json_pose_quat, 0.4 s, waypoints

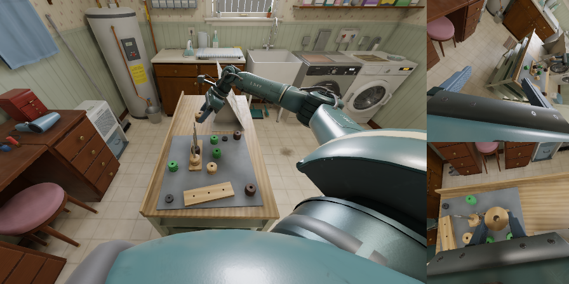R 590 -292 194, 26 52 -81, 90 -44 1, 41. L 354 413 347, 65 -41 -64, -23 -91 35, 110. Base. Head -32 44. Camera 98 -44 574, 61 -38 -70, -54 -84 0
{"right": {"position": [0.590, -0.292, 0.194], "rotation": [0.160, -0.808, -0.503, -0.262], "gripper": 0.041}, "left": {"position": [0.354, 0.413, 0.347], "rotation": [0.209, 0.905, -0.041, 0.368], "gripper": 0.110}, "base": [0.000, 0.000, 0.000], "head": [-0.566, 0.771]}

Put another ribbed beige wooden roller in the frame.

{"right": {"position": [0.603, -0.268, 0.175], "rotation": [0.159, -0.808, -0.502, -0.263], "gripper": 0.035}, "left": {"position": [0.355, 0.413, 0.347]}, "head": [-0.565, 0.771]}
